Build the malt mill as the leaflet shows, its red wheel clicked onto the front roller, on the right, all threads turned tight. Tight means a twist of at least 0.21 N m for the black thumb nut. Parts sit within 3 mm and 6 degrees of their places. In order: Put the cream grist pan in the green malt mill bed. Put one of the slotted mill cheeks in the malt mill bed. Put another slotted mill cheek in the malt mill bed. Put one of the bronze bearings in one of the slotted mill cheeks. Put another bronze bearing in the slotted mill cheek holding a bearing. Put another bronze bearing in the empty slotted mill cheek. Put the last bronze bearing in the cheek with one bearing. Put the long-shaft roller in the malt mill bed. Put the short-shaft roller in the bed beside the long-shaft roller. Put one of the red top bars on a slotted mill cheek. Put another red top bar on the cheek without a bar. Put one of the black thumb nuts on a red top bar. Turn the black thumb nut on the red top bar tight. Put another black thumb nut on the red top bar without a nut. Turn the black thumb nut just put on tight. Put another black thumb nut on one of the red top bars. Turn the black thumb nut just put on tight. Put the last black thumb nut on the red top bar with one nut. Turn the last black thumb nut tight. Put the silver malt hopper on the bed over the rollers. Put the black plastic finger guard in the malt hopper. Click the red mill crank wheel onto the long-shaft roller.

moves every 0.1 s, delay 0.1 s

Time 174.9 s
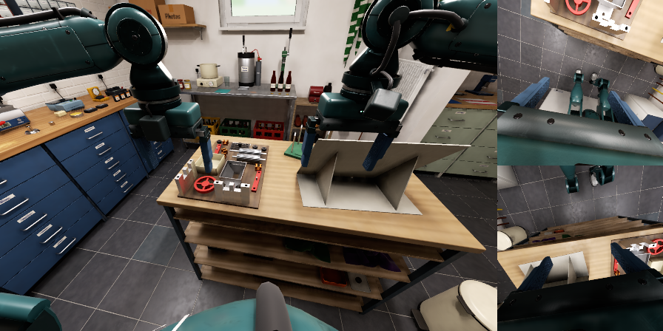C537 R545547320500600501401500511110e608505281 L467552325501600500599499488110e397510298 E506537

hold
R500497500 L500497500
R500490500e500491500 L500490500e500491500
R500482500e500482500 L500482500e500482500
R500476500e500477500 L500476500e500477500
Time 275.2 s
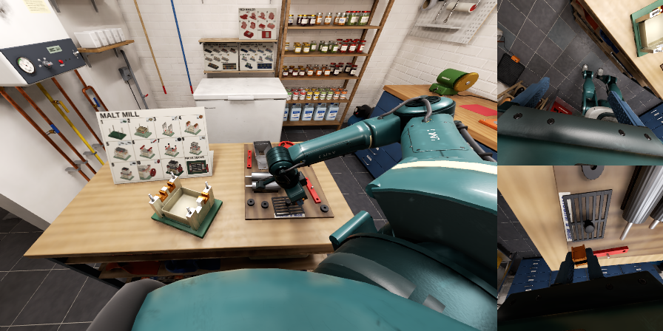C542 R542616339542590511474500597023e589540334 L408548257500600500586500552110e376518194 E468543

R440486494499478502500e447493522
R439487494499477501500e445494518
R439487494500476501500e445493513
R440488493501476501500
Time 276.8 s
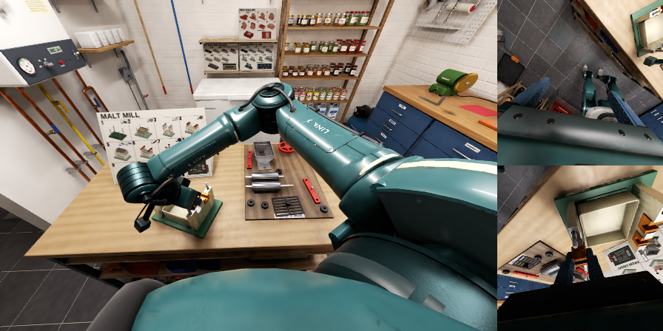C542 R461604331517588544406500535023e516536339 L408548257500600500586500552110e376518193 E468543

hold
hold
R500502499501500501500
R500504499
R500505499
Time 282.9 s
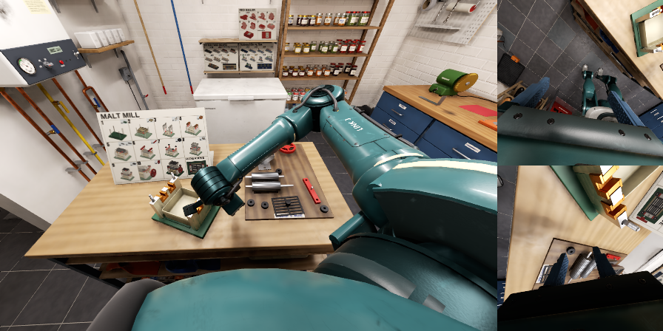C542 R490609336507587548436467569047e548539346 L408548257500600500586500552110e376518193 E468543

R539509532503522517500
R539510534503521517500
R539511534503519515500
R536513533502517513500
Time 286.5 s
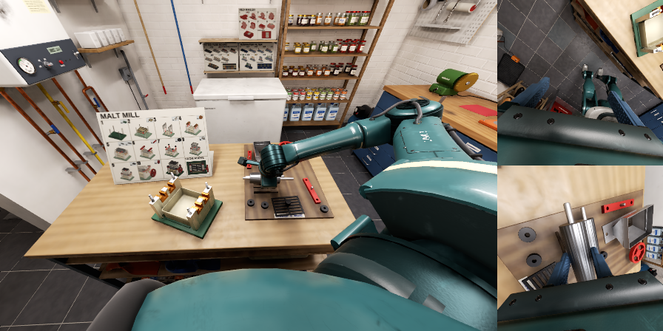C542 R516613364498588548502453588040e588542334 L408548257500600500586500552110e376518193 E468543

R457460483492505502500e464484519
R450466481491506503500e455485519 Le501498499
R448472480490506503500e451489517
R447477479490507502500e448492514 Le500502502
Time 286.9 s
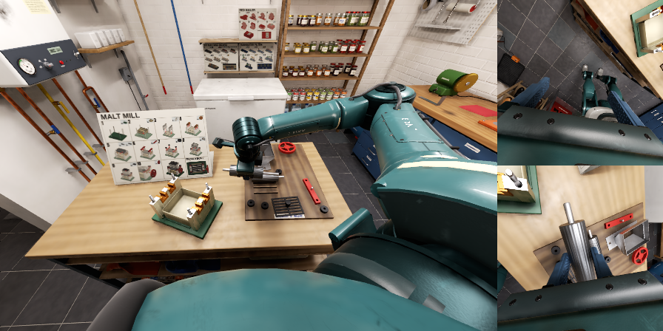C542 R498599356499594535511466593040e575536341 L408549257500600500586500552110e376518193 E468543

R445480478490507503500e447493510
R445485477490507502500e446496506
R445486478490507502500e447497502
R445492477490506501500e446501498
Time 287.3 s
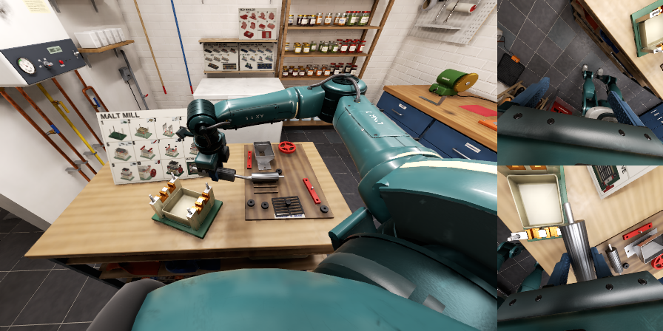C543 R474592347499598519522482596040e552534346 L408548257500600500586500552110e376518193 E468543

R445496478491506501500e447503494
R449504479492505501500e451507491
R455512482493504501500e457510489
R469519487495503501500e469511491
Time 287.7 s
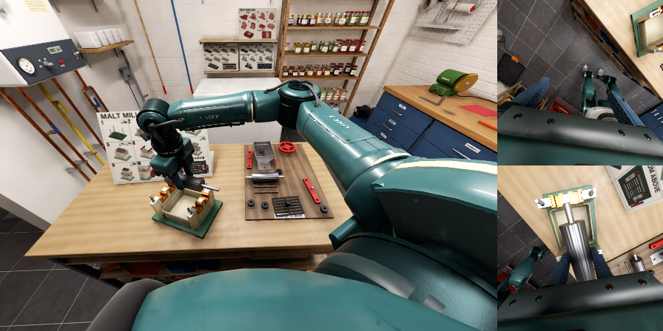C542 R451594339499600505530495595040e529536344 L408549257500600500586500552110e376519193 E468543

R483522493497502500500
R494518498499502500500
R499510500
R501503500500500501500
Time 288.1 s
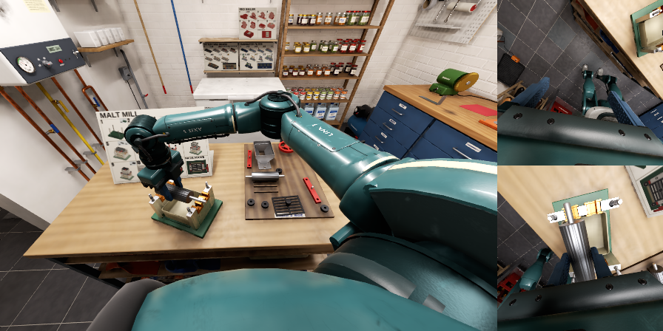C543 R444602336499600501533499594040e519540340 L408547257500600500586500552110e376518193 E468543

hold
hold
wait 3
R501495500
hold
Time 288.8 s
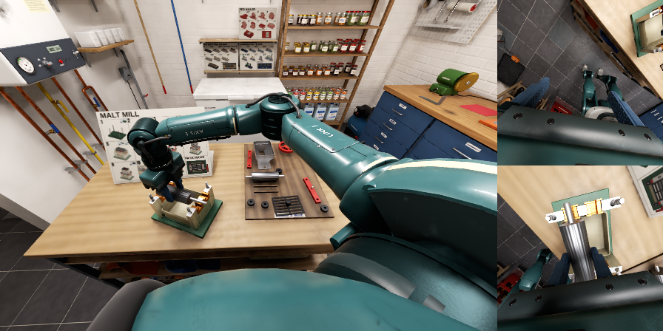C542 R444603336499600500533500594040e520541341 L408548257500600500586500552110e376518193 E468543

R500495499
hold
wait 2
R500498499
R500500499
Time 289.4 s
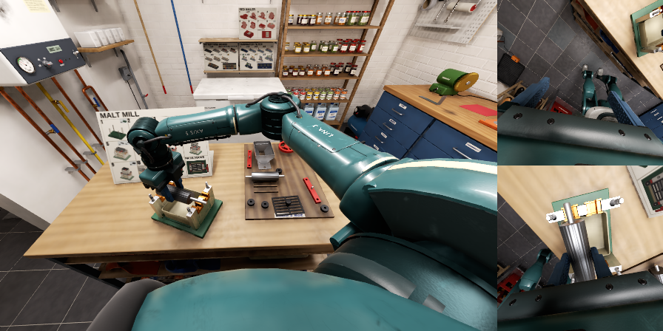C542 R444603336499600501533500594040e520541341 L408548257500600500586500552110e376518193 E468543

R500502499500501500500
R500502499
R500501499
R500501500
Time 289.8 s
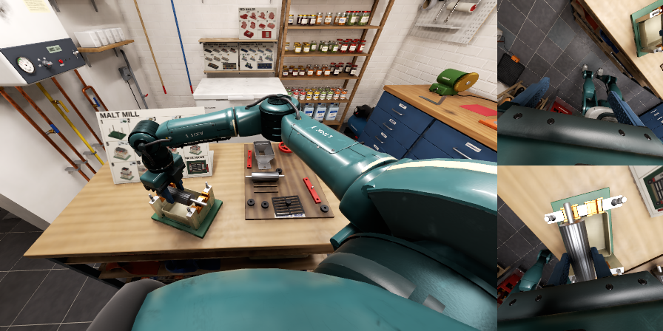C542 R444605336499600500534500594040e519542340 L408548257500600500586500552110e376518193 E468543

R500502500
R500502499
R500502499
R501501500
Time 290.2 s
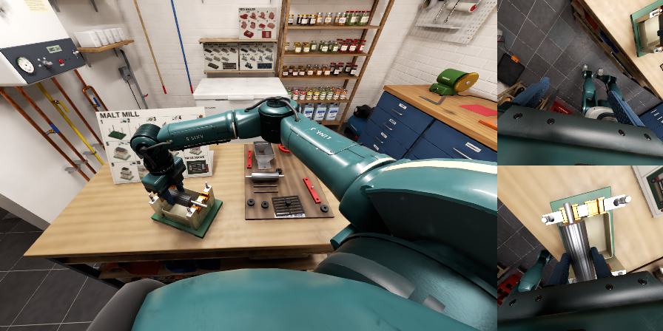C542 R444607336499600500534500594040e519543340 L408548257500600500586500552110e376518193 E468543

R501501500
R500501500
R500502499
R500502499
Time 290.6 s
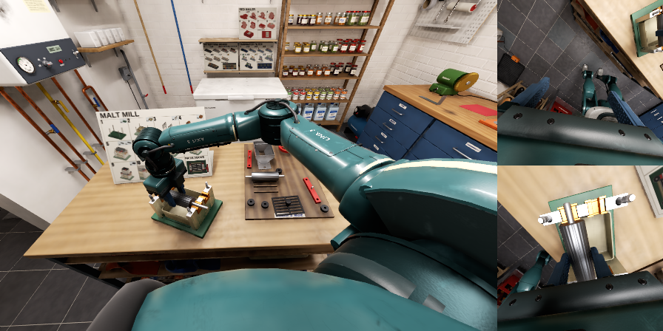C542 R444609336499600500534500594040e519544340 L408548257500600500586500552110e376518193 E468543

R500502499
R500501499
R500501499
R500501500
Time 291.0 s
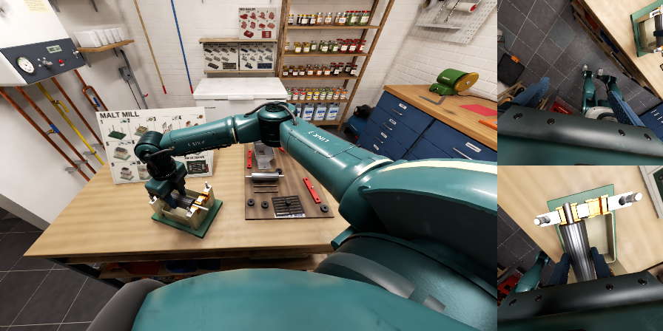C542 R444612336499600500534500594040e519546340 L408548257500600500586500552110e376518193 E468543

R500500500
hold
hold
R500501499501500500511
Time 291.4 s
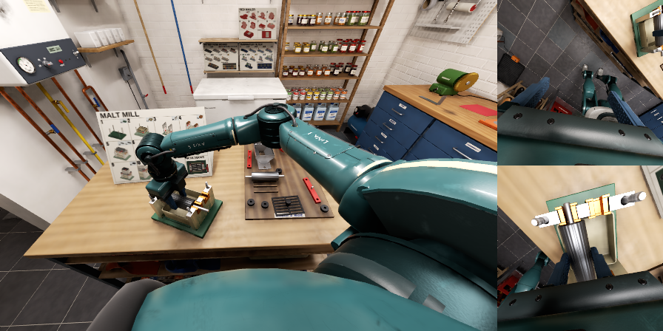C542 R444613336499600500534500594040e519546340 L408548257500600500586500552110e376518193 E468543

hold
R500501500500500500500
hold
hold
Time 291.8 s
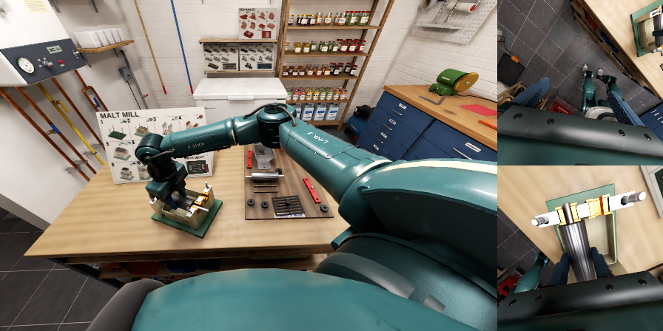C542 R444613336499600501534499594040e518546340 L408548257500600500586500552110e376518193 E468543

hold
hold
hold
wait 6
R500494500
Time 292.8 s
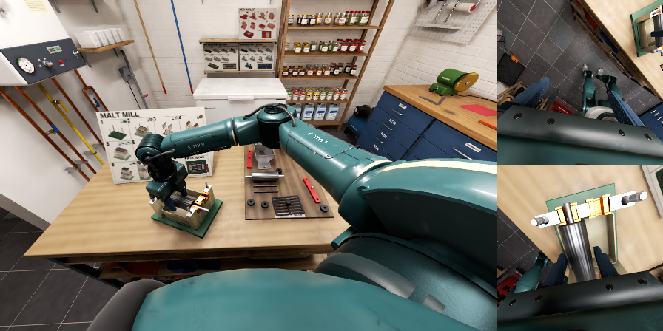C542 R444613336499600501534500594051e518546340 L408548257500600500586500552110e376518193 E468543

R500486500
R501477501500499500500
R504472502
R514467508500498500500
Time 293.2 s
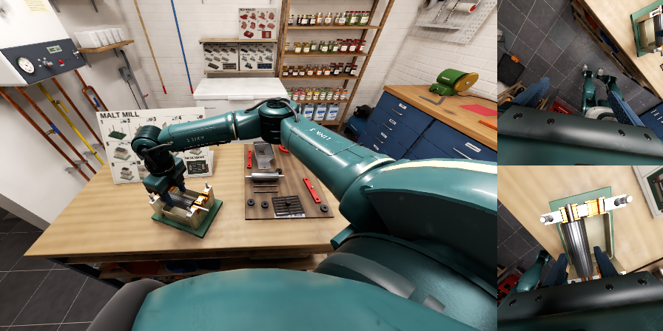C542 R444606336499600501533500594051e519544341 L408548257500600500586500552110e376518193 E468543

R525466515500496500505
R538475522499495500500
R547488527499494499500
R551500529499493499500
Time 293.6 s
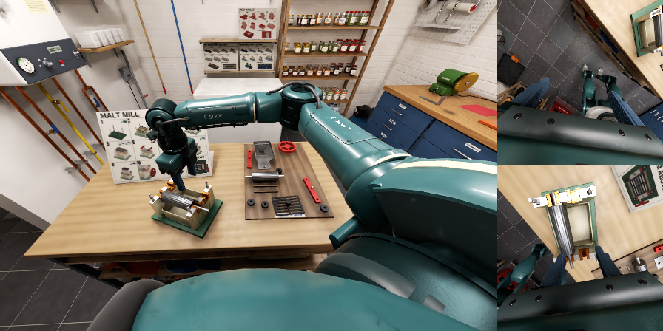C542 R457594343499600501527500596056e530537344 L408548257500600500586500552110e376518194 E468543

R551507529500492499500
R551514529500492499500
R551517528499492500500
R550519528499493500500e543504495
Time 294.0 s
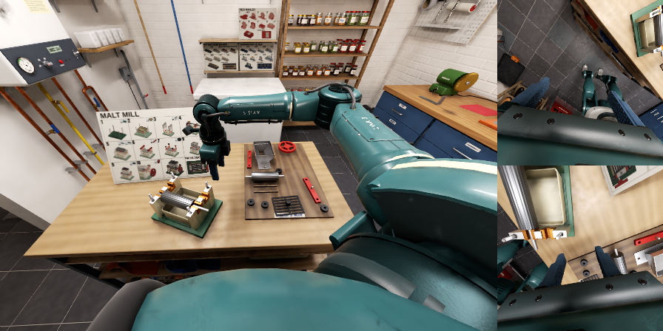C542 R479598356499600500516500599056e552538346 L408548257500600500586500552110e376518193 E468543

R549519528500493499500
R549520527500493499500
R549522527500493499500
R547522527500494499500
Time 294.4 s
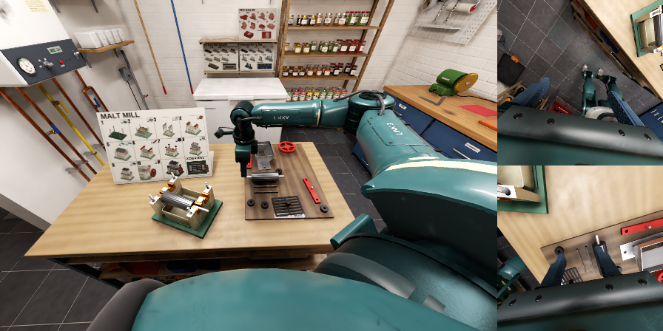C542 R501607368499600500505500600056e569541343 L408548257500600500586500552110e376518193 E468543

R543522524500495500500
R533522518500497500500
R522521512500498500500
R511518506
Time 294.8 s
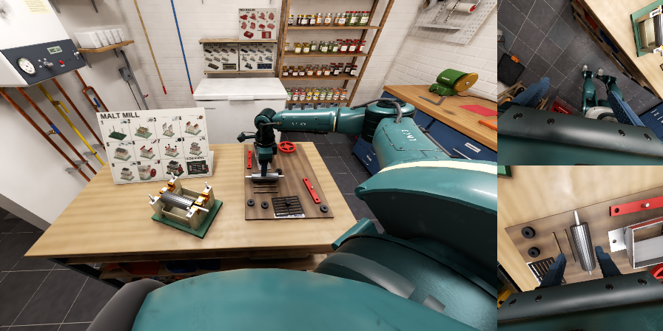C542 R517617377500600500498500600056e579544339 L408548257500600500586500552110e376518193 E468543

R504513502
R500506500
R499502500
hold
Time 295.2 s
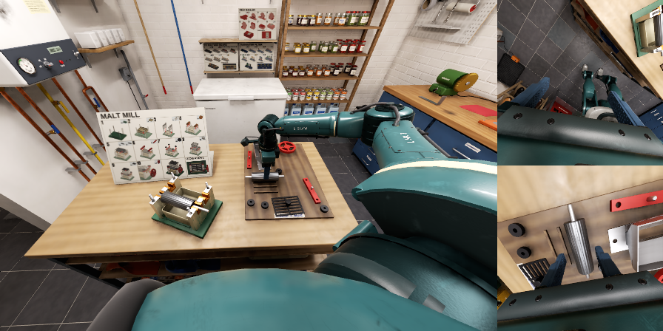C542 R519621378500600500498500600056e580546339 L408548257500600500586500552110e376518193 E468543

hold
R500505501501500500500
R500511501501500501500
R500514500501500501500
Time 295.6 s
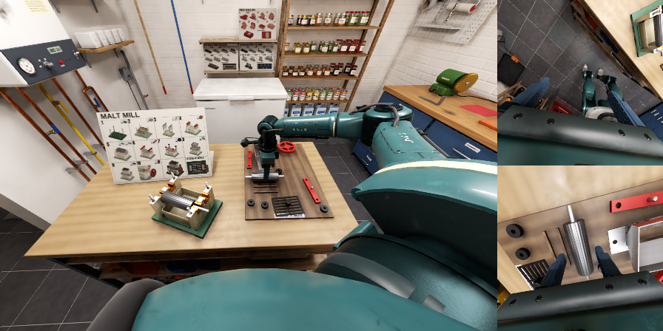C542 R519623378500600501498499600056e580546339 L408548257500600500586500552110e376518193 E468543

R500514500
R500512500
R500509500
R500505500
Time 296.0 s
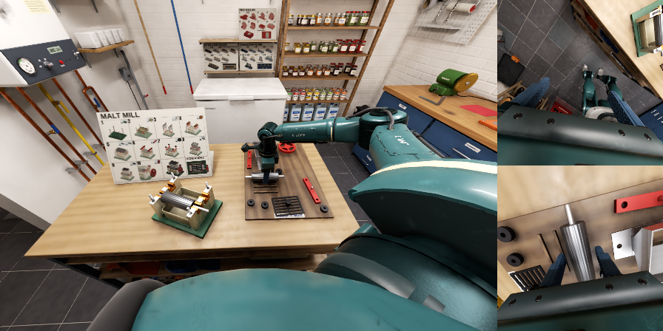C542 R519628378499600501498499600056e579549339 L408548257500600500586500552110e376518193 E468543

R500502500
hold
R500500500500500500460
R500500500500500500460
R500500500500500500460
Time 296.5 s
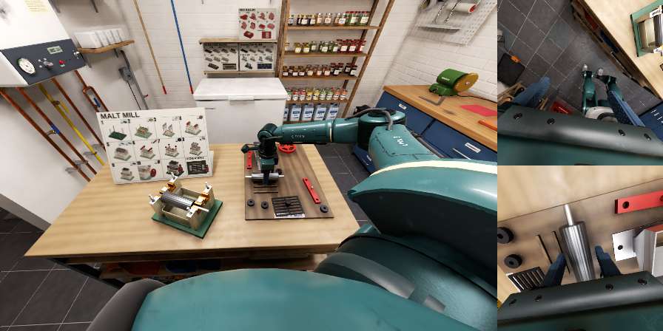C542 R519629378499600501498499600055e578549339 L408548257500600500586500552110e376518193 E468543

R500500500500500500460
R500500500500500500490
R500500500500500500490
R500500500500500500490
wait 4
R500492500e500494501
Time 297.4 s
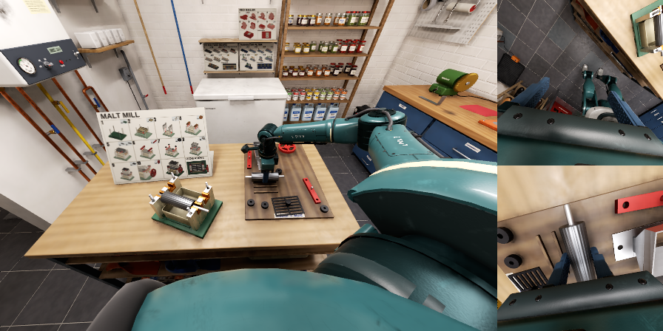C542 R519629378499600501498499600040e578549339 L408548257500600500586500552110e376518193 E468543

R499484500
R493471498498501501500
R485463493496502502500
R470458487493503503500
